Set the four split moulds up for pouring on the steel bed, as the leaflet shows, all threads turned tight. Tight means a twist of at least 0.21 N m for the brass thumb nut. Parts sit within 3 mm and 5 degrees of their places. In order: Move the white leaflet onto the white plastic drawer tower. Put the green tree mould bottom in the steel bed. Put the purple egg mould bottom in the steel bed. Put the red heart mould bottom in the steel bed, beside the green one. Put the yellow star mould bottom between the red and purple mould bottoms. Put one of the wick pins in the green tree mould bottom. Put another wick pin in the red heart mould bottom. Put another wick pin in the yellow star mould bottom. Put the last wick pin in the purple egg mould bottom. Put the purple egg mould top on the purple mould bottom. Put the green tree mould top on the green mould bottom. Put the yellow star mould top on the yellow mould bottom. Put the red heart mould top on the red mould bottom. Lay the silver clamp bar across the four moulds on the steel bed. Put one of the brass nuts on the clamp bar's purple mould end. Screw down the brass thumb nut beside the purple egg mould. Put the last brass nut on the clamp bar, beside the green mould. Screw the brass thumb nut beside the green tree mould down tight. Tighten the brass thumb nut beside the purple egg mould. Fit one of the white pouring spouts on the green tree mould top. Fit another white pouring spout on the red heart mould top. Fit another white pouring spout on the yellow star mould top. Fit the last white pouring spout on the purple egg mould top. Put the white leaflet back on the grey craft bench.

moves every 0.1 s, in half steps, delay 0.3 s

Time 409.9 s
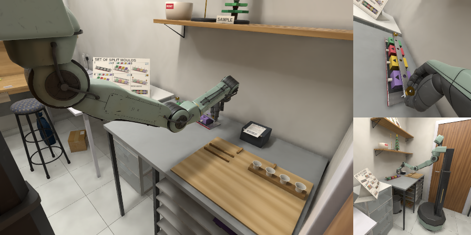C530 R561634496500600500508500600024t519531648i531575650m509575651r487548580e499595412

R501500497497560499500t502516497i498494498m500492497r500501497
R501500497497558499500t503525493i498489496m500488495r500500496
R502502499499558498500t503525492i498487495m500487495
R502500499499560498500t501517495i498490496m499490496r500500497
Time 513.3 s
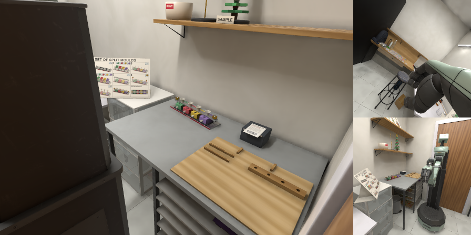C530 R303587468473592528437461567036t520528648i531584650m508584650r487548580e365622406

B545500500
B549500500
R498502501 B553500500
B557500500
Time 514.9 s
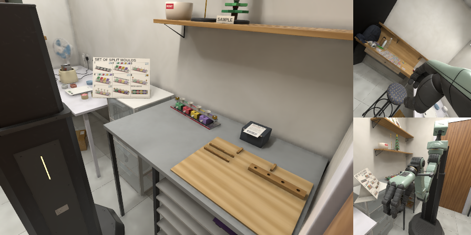C530 R239587537474592528437461567036t520528648i531584650m508584650r487548580e301622474

B543500500
B538500500
B533500500
B527500500
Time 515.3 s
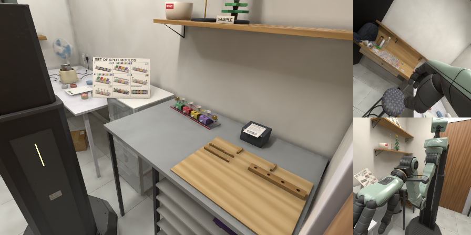C530 R223587554474592528437462567036t520528648i531584650m508584650r487548580e286622491

B521500500
B514500500
B508500500
B502500499
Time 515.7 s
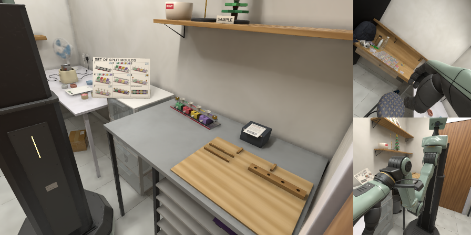C530 R213587565474592528437462567036t520528648i531584650m508584650r487548580e276622502

B500500493
B500500485
B500500476
R501502504 B500500468
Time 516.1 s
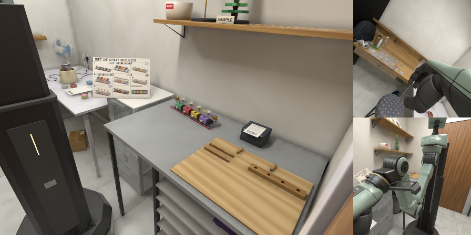C530 R210587568474592528437461567036t520528648i531584650m508584650r487548580e273622505

B500500460
R503498500 B500500454
B499500448
B500500443
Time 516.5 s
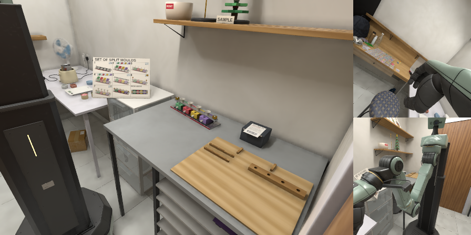C530 R219587575476592530442461572036t520528648i531584650m508584650r487548580e277622508

R503500500 B500500440
B500500437
B500500435
B500500434
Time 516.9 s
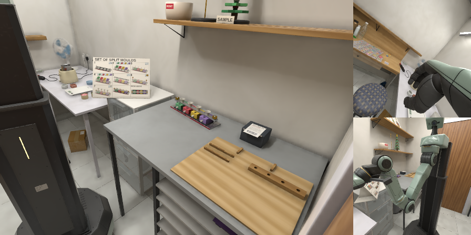C530 R241587590480592533454461580036t520528648i531584650m508584650r487548580e288622515

B500500434
B500500435
B500500438
B500500443
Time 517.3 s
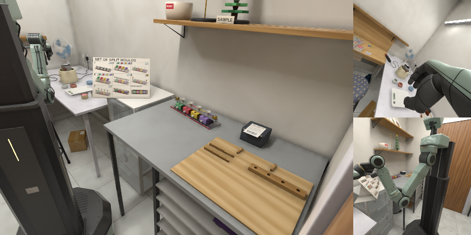C530 R272587604487592537470461587036t520528648i531584650m508584650r487548580e303622521

B500500448
B500500453
R498500499 B500500459
B500500466
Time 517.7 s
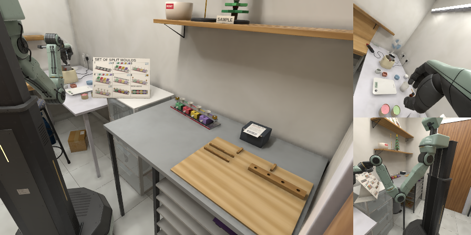C530 R303587611494592538487461591036t520528648i531584650m508584650r487548580e318622524

R498500501 B500500474
B500500482
R498500500 B500500490
R496500499
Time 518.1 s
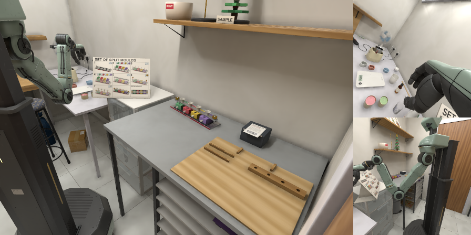C530 R324587613499592539499461592036t520528648i531584650m508584650r487548580e328622524

hold
hold
hold
hold
